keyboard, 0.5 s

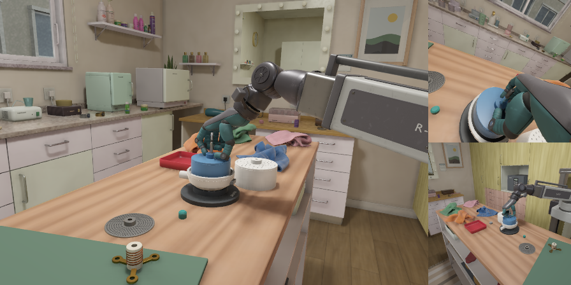R -2 192 679, -17 97 -19, -75 0 66, 7, tips 17 29 104, 18 67 105, 6 36 86, -9 31 78, -18 32 69. Base. Camera 284, 1 22 98, 100 -3 0

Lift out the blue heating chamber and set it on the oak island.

> x7 thumb 1 9 -2 index 1 -7 -2 middle 0 -2 -6 ring 0 -2 -5 little 2 -2 -7
